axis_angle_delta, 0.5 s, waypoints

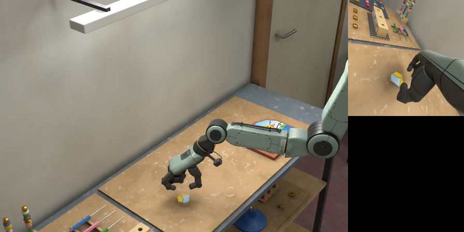R 544 312 50, 0 0 -100, 69 73 0, 27, tips 22 24 128, 22 89 130, 8 53 90, -14 48 80. Base. Camera -359 1302 1227, 58 -61 -54, -74 -68 -2

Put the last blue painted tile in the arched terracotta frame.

position: -1.4 1.3 -1.8; rotation: 0.85 -0.46 0.25 0.2; gripper: 2.7; thumb: 0.0 0.0 0.0; middle: 0.0 0.0 0.0; ring: 0.0 0.0 0.0
base: 0.0 0.0 0.0
